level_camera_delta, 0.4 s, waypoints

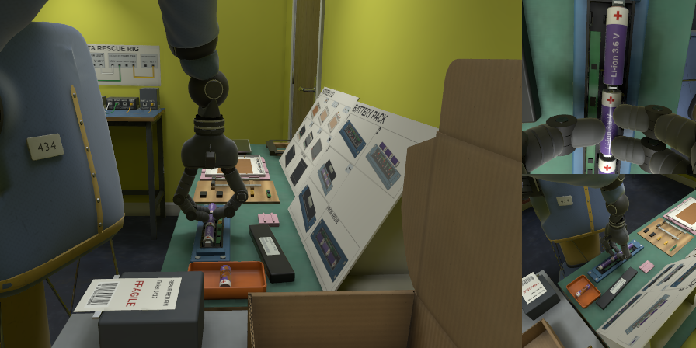R -97 322 861, 0 100 1, -100 0 -7, 5, tips 0 -15 160, 15 13 161, -15 13 161. Camera 359, 0 25 97, 100 -2 0

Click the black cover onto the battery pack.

R541474468500495500543t500479499i500522500m500522499
